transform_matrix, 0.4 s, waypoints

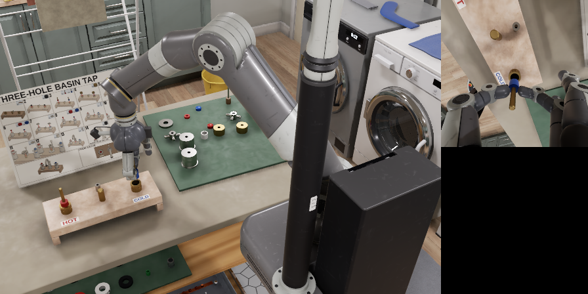R 538 310 136, 0 0 -100, 89 -45 0, 14, tips 0 -21 158, 30 95 176, 0 16 160, -30 95 176. Base. Camera -552 558 1054, 71 -35 -61, -45 -89 -2
matrix: 0.449 0.893 -0.001 0.538 0.893 -0.449 0.002 0.310 0.001 -0.002 -1.000 0.136; gripper: 0.014; thumb: 0.000 -0.021 0.158; index: 0.030 0.095 0.176; middle: 0.000 0.016 0.160; ring: -0.030 0.095 0.176
base: 0.000 0.000 0.000

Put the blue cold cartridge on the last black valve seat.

matrix: 0.449 0.893 -0.020 0.539 0.893 -0.449 0.005 0.312 -0.004 -0.020 -1.000 0.129; gripper: 0.000; thumb: 0.000 -0.010 0.152; middle: 0.000 0.000 0.151
